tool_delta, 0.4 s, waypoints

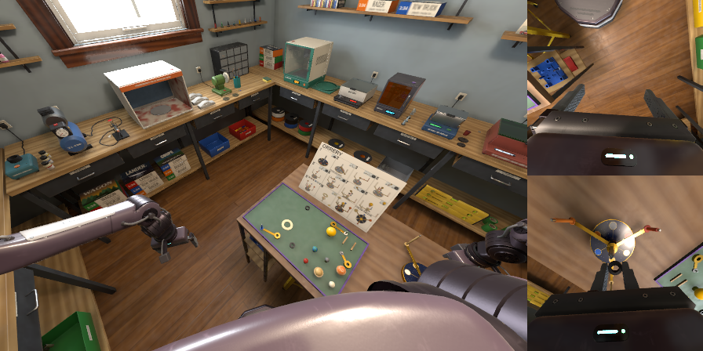R 653 691 172, 0 100 -1, -100 0 -5, 25. L -333 714 250, 0 100 0, -97 0 -26, 110. Base. Camera 854, 0 75 67, 100 0 0

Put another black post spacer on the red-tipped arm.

R513494519501500500475 L501500500 B500500500
